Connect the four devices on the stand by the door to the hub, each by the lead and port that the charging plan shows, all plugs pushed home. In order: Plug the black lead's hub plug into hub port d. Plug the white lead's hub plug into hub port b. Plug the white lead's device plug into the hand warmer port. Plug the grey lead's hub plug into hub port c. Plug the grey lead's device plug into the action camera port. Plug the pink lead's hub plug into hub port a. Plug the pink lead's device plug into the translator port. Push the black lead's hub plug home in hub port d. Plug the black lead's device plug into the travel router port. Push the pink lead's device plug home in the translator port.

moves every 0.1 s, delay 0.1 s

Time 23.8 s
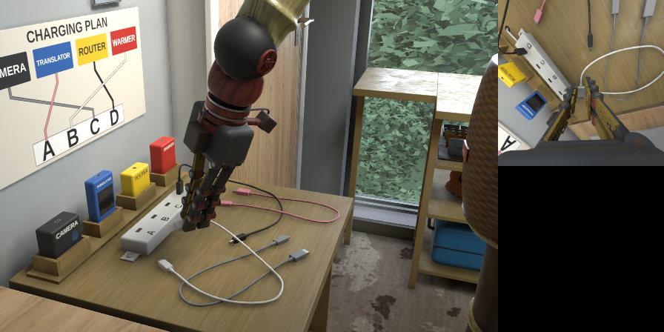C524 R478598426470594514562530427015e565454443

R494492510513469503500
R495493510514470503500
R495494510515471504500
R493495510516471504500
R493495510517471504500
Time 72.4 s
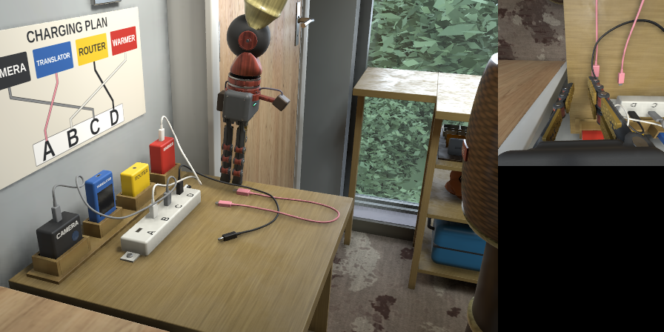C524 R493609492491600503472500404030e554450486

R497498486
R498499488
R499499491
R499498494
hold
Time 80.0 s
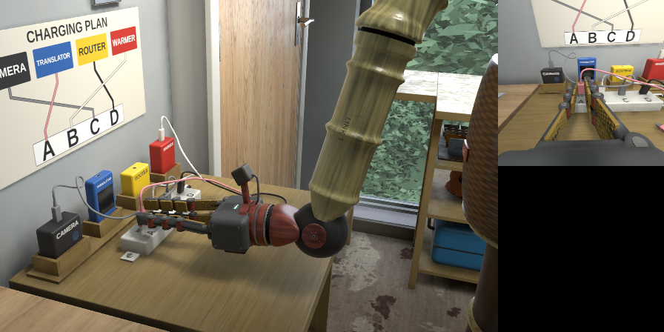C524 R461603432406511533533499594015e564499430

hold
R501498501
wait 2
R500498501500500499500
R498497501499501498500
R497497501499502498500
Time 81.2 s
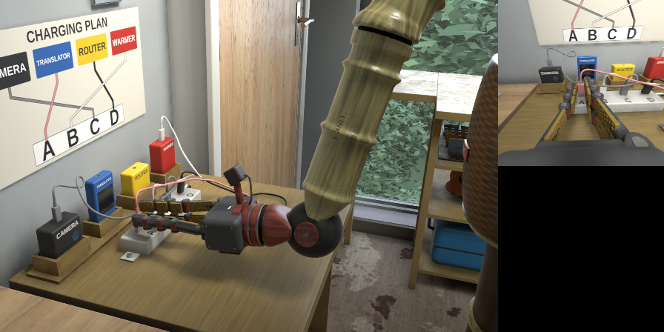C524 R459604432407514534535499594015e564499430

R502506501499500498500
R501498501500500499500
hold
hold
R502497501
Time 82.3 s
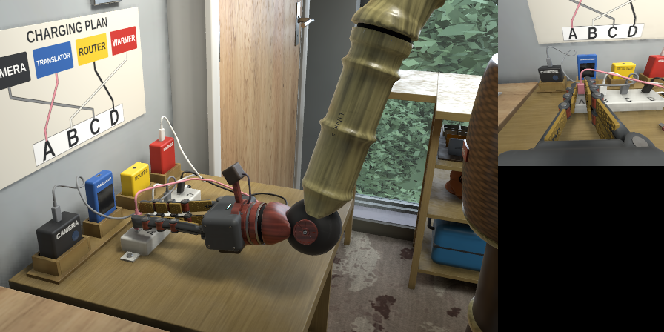C524 R459605432407515534535499594015e564498430

hold
hold
hold
hold
R500499501
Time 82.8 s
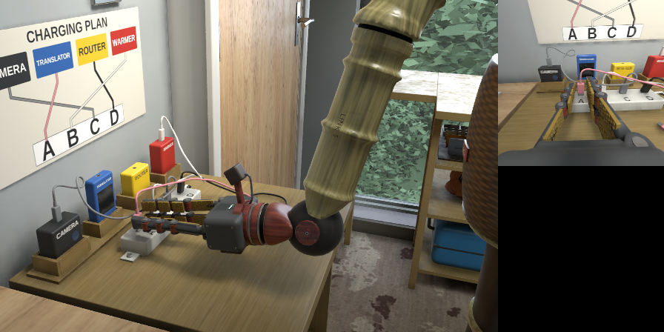C524 R459605432407515534535499594024e564499430

R500498501
R500495501
R500492501
R501494502
hold
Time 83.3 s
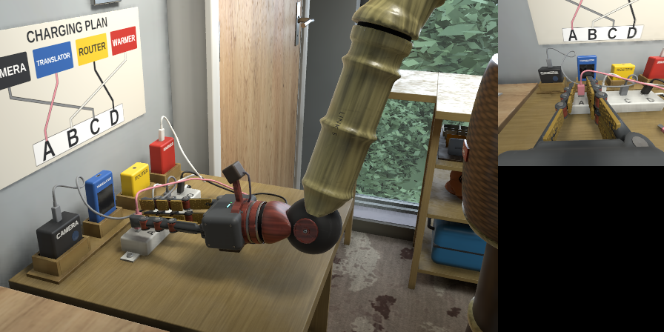C524 R459604432407515534535499594024e564498430

hold
R501497500500500500476
hold
hold
hold
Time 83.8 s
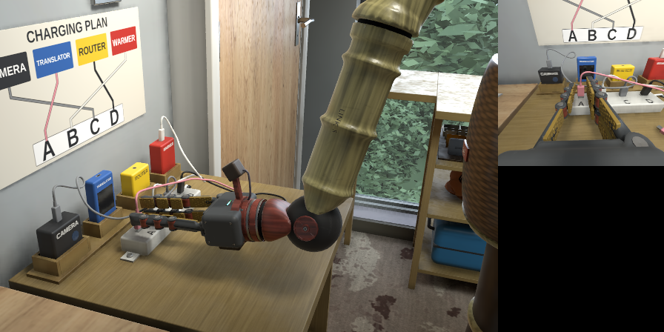C524 R459603433407515534535499594024e564497430

R501498501
hold
hold
hold
hold
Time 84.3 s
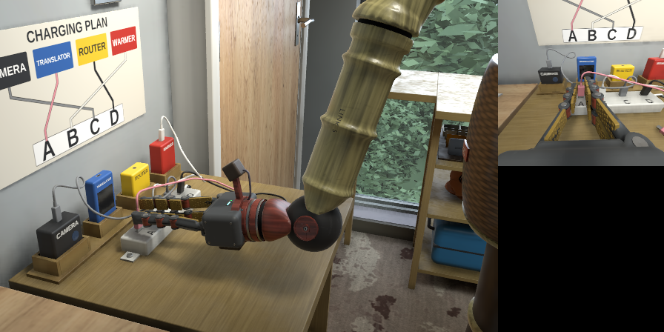C524 R459603433407515534535499594015e564497430

hold
R502501500504500502500
R502503499507500503500
R502505500505500502500
R502506501
R502507502
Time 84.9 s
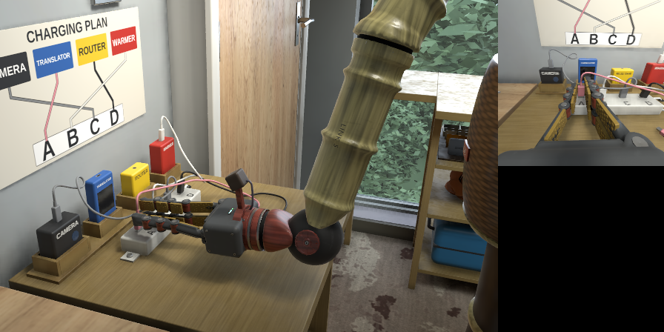C524 R459604432407509535535494594015e564502429

R502508502499499497500
R502509502
R502508502
hold
hold
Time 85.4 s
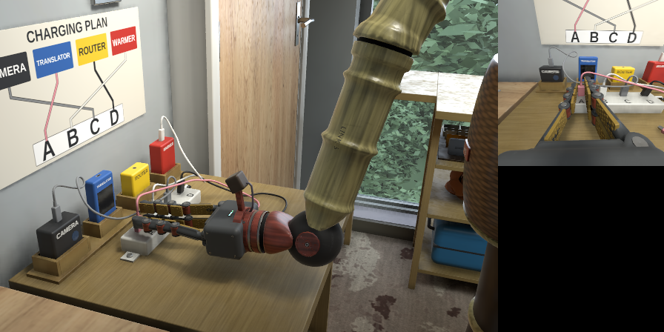C524 R459605432407509535534494594015e564503430

R502503502500500498500
R501500502500500499500
R501499502
hold
hold
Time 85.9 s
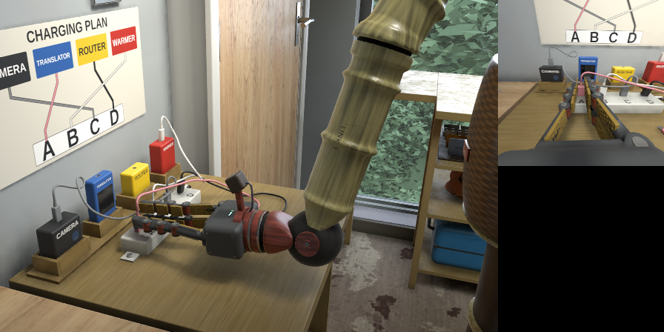C524 R459605432407510535534494594015e564503430

R502497502
R502496502500500500511
hold
hold
hold
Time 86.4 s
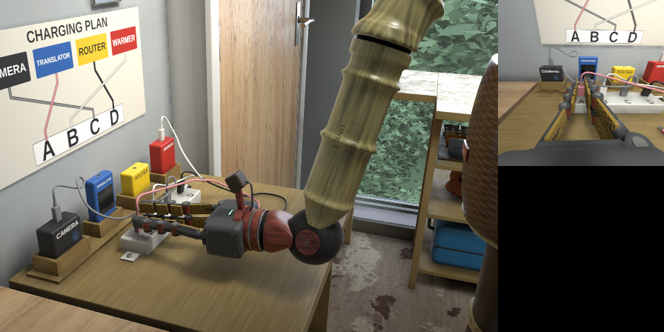C524 R459605432407510534534494594015e564502430

hold
hold
R502498500500500499500
R508495498497497496500
R515491495493495492500
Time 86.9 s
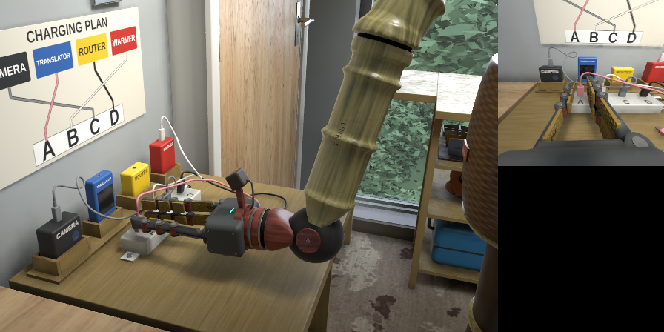C524 R460604432407511534533494594026e564501430

R518489496486495485500
R517491499479498480500
R516492503474503480503
R517494506473509481500
R515494509474514483500
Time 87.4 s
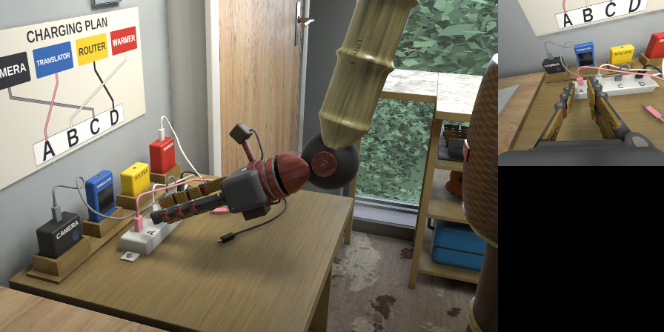C524 R469601431414547522533518593026e567475435

R513494512474518485505
R512495514475521488500
R511495515476523489500
R511496516478525490500
R510496517479527492500
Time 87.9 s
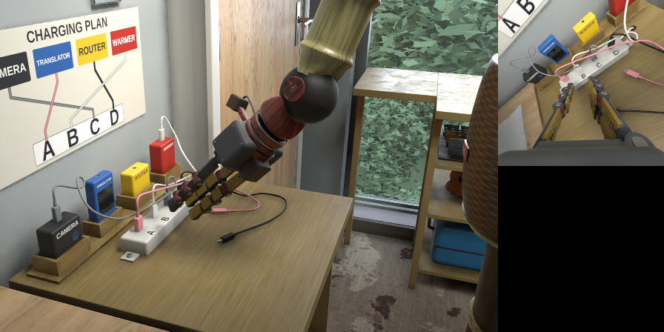C524 R475599438436574521569542559031e569458443

R511498517480528493500
R510498517481529494503
R509498516482529494500
R510499517483529495500
R510499517484530496500
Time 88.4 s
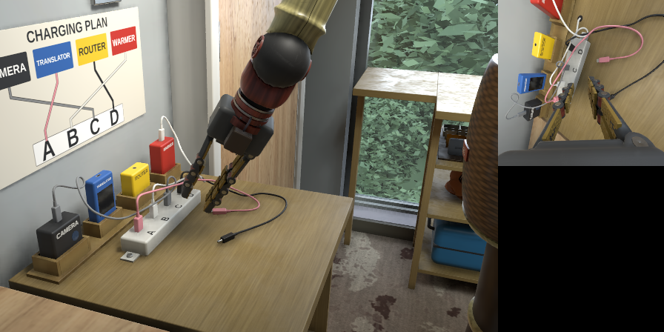C524 R480599446456588520590544500031e565450449

R510500517485531496500
R509500516485531496500
R510501516486531496500
R510501516487531496500
R510502515487531496500
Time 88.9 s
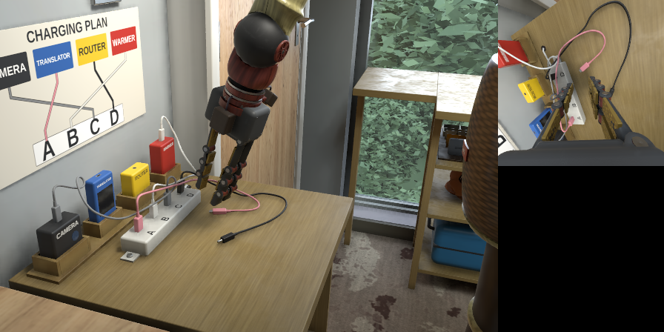C524 R485600455473595515574530440034e561446456

R510505515487531496500
R510506514487531496500
R508507512488531496500
R508510510489530495500
R505510506491524496500
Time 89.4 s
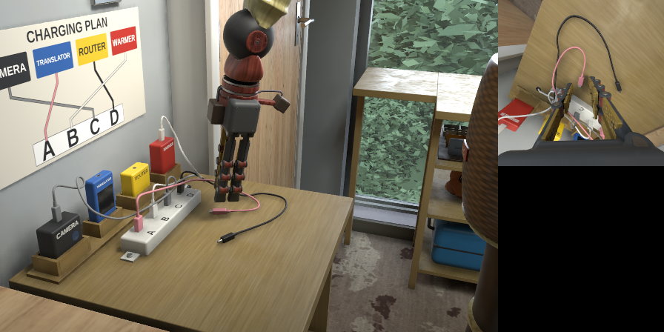C524 R489603461485599506534510406034e557446465

R503509503494517498500
R503506501497509499500
R502502501
R501499501
hold
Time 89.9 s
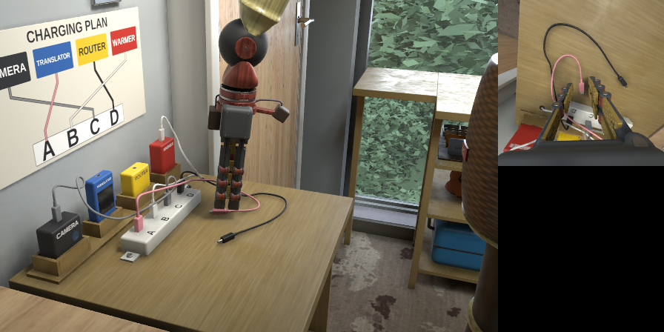C524 R490608463490599500507500400034e555450468

hold
R501503500499499500488
R502507500499498500500
R502509500
R501507500
R501504500
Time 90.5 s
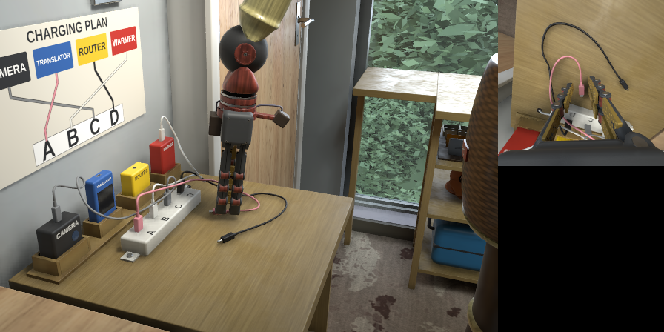C524 R490611463490599499509500400034e553452469

R502502500500500500469
R502500501
hold
hold
R501498500500499501500
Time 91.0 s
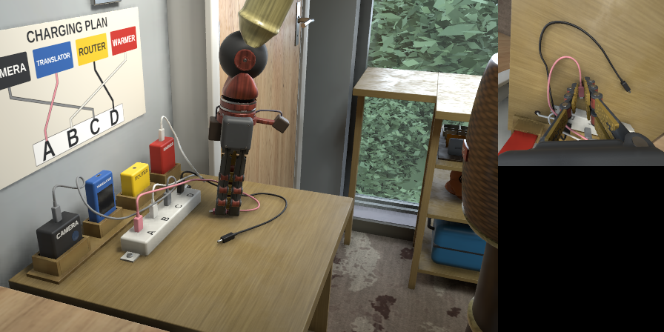C524 R490613463490599499509500400012e553454468

R500492498503493502500
R499485495506485503500
R498478493509478503500
R497475493511473504500
R495474494512471504500
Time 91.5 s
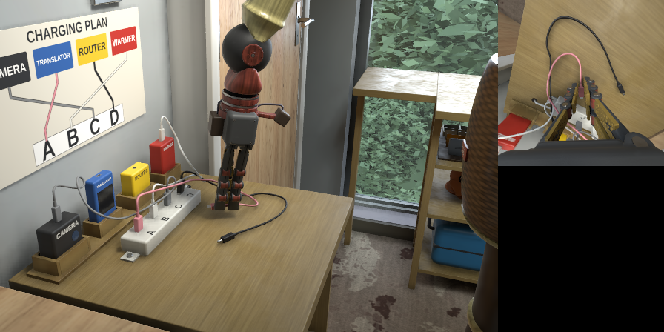C524 R489608461486599504529508405012e555450465

R494474494512471504500
R491474495512471504500
R490475495513471504500
R489476495514471504500
R487476494514471504500
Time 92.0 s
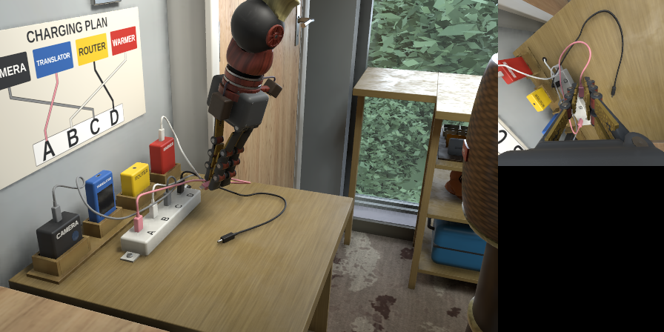C524 R485595457474595515572529438012e562442459

R484477495515471504500
R484479495515472504500
R482480495515472505500
R481482495516473505500
R479483494517473505500
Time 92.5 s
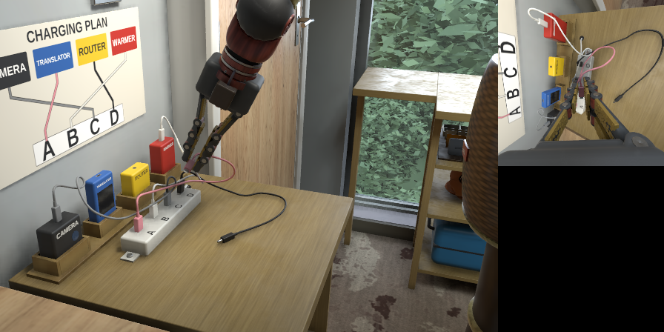C524 R476584454458588521589545493012e567438456

R479485493518473505500e498508493
R478486494519474506500e495510493
R477487494519476508500
R477489494520477509500
R477491494522478510500
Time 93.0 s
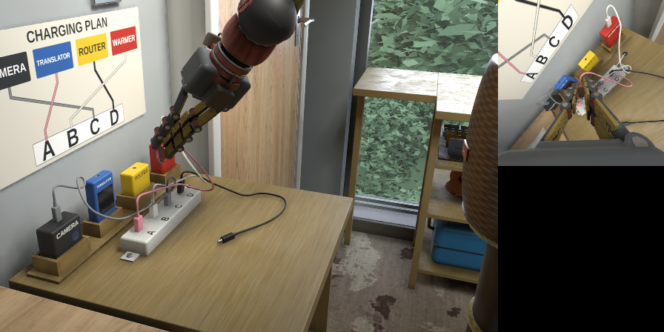C524 R465578451441577524577545546012e568441453

R476492494523480511500
R476494494524482512500
R476497494525485514500
R477500494525488517500
R479505494524492519500
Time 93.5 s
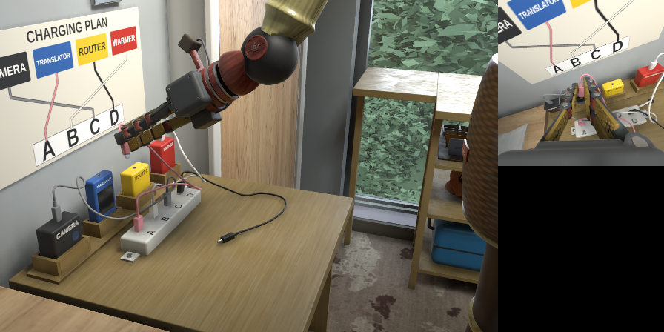C524 R451575447419554525545527585012e565453449

R482508495523496519500
R489511497518500517500
R496511500511502514500
R501507502505502508500
R502503502
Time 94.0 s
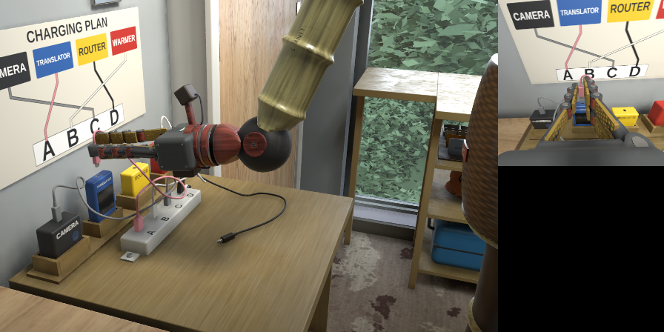C524 R440580444406513532532501595012e558480442

R502499502
hold
hold
hold
hold
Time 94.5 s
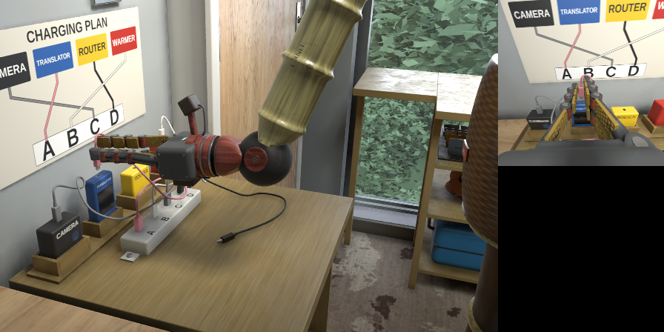C524 R440581444406511533533500594012e557483441

hold
hold
R501500500501500500500
R501502500502500500500
R501503500502500500500
R501503500
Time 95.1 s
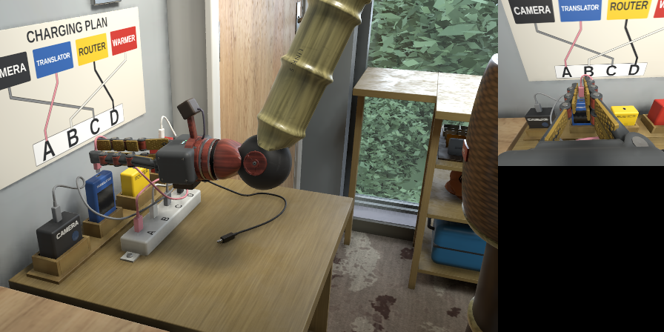C524 R440582444406511533533498594012e557484441

R501502500
R502502501
R502503501500500499500
R502505501499500498500
R502506501
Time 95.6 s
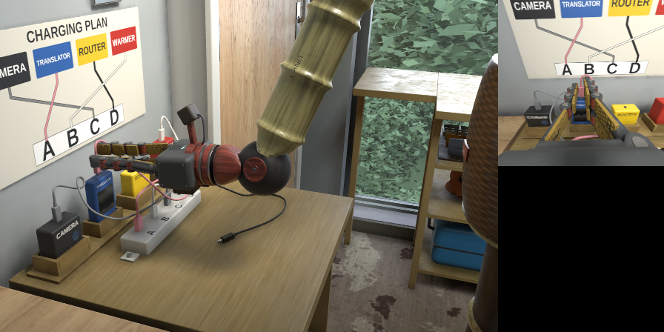C524 R440584444406510533533498594012e557486441

R503508501
R503510501500500498500
R502511501
R503512501
R503511501
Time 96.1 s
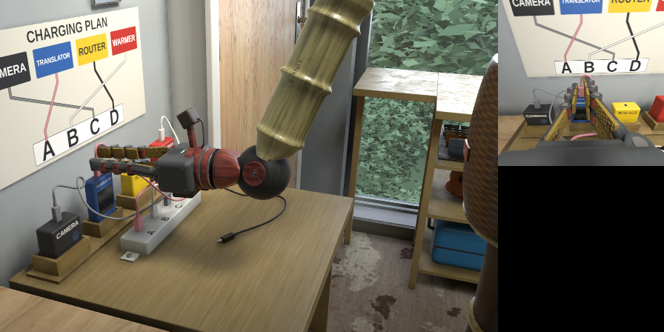C524 R440585444406510534534498594012e556488440

hold
R502498501499500498500
hold
hold
hold
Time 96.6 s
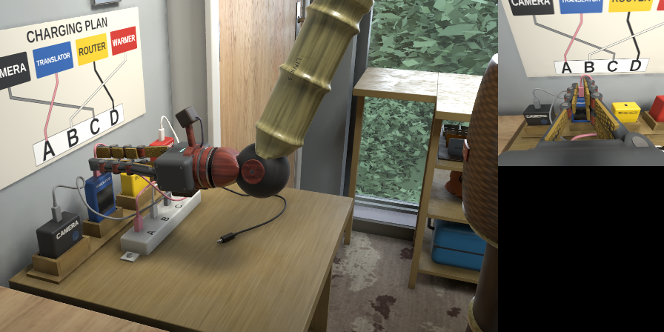C524 R440585444407511534534498594012e556487440

R503499500500499500500
hold
hold
R501498501500500500500
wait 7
R501498501500500500511
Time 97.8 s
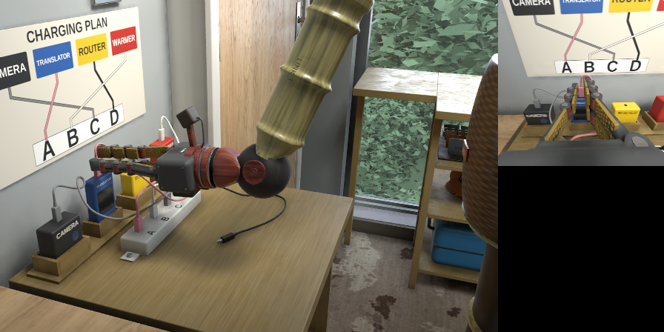C524 R440585444406511533533498594012e556487441

hold
hold
hold
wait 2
R504496500
R514495497499500499500
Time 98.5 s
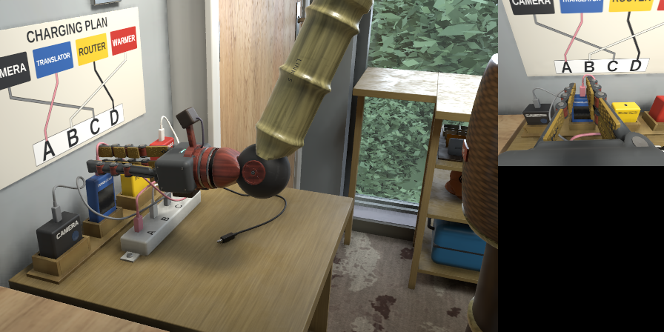C524 R440585444406511533533498594023e556487441

R525494493499500498500
R537493490
R544493489
R548496493
R549500498500500501503
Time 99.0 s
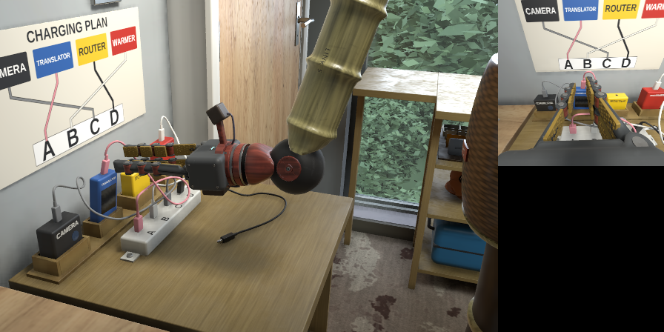C524 R455583440406513533533498594023e562479436

R549507505
R548511510499501501505
R545515517
R539519523
R531524530500500501500
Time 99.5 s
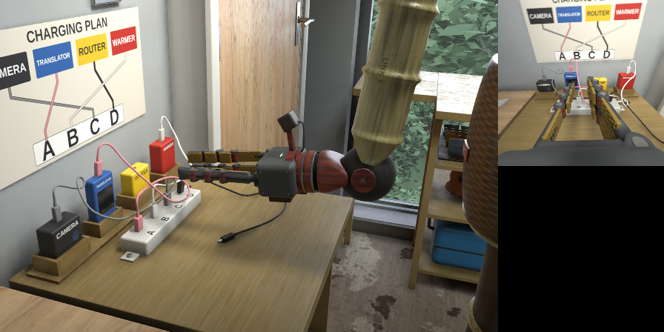C524 R480587443406513533533499594028e569477433

R522526535
R509525537
R496521534
R484513526
R478506518
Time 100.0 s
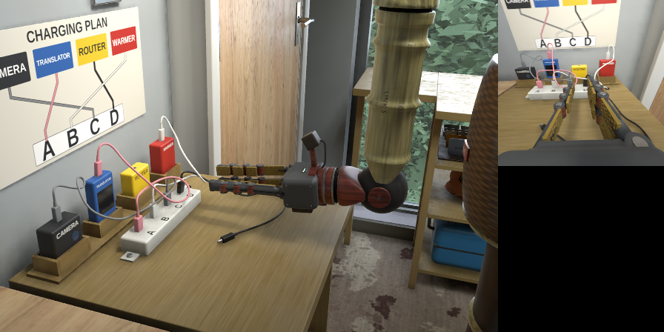C524 R489600458406512532533499595028e565488442

R478501512
R483499508
R492499503
R499498501
hold
